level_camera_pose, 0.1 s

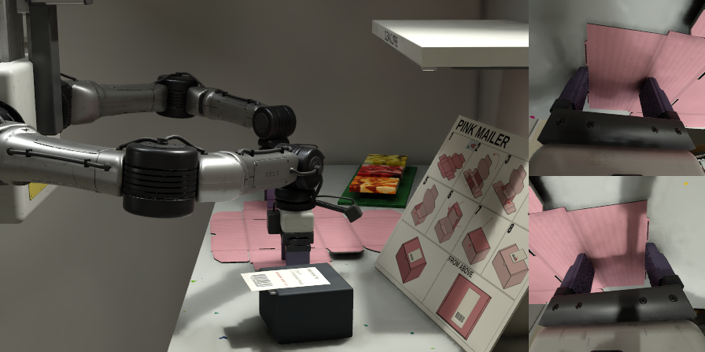R 51 487 1463, 0 100 6, 8 6 -100, 75. L 21 486 1899, 0 100 -6, 7 -6 -100, 75. Base. Camera 502, 0 22 98, 100 0 0
R513622616500600506508506400075 L505622725500600494507494400075 B500500500

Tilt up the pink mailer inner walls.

R513619617500600504508504400074 L505620724501600496507496400074
